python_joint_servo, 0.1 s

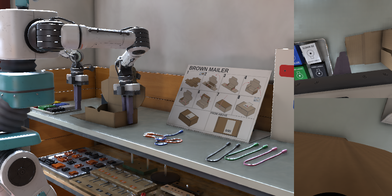R joints 88 20 -109 83 -92 75 -118, 494 -104 21, 0 -8 -100, 3 -100 8, 13. L joints 102 45 -125 97 -83 63 -131, 470 265 36, -1 -1 -100, 4 -100 1, 0. Torso joints 350. Base. Camera -577 -1350 393, 68 72 -16, 72 -69 0
right.servo_j([1.536, 0.342, -1.895, 1.441, -1.600, 1.304, -2.052])
right.gripper.move(0.013)
left.servo_j([1.773, 0.794, -2.180, 1.687, -1.455, 1.098, -2.286])
left.gripper.move(0.000)
torso.move(0.350)
base.move(0.000, 0.000, 0.000)

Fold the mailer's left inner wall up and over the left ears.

right.servo_j([1.528, 0.317, -1.907, 1.418, -1.604, 1.316, -2.047])
right.gripper.move(0.008)
left.servo_j([1.731, 0.802, -2.152, 1.681, -1.494, 1.097, -2.279])
torso.move(0.354)
